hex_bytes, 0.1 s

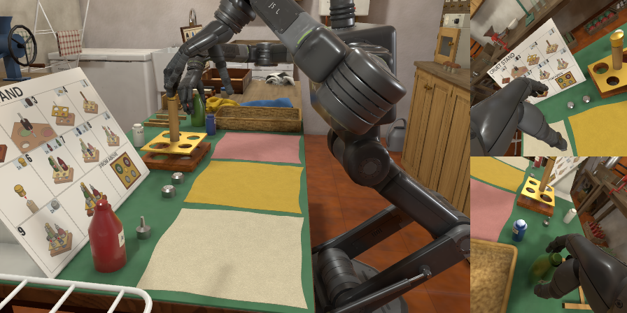R -136 322 1320, 18 98 -10, -48 0 -88, 68, tips 15 5 125, 23 88 125, 6 88 125, -10 40 66, -21 39 60. L -70 149 770, 0 100 0, 100 0 3, 96, tips 15 12 123, 21 -106 124, 4 -106 125, -13 -107 122, -28 -104 102. Base. Camera 385, 0 36 93, 100 0 0

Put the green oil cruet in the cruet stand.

8008008008008008005DC7FF8168008007DF8008007DE800800800800800800800800800800800800800000800800800800800800800800800800800800800800800800800800
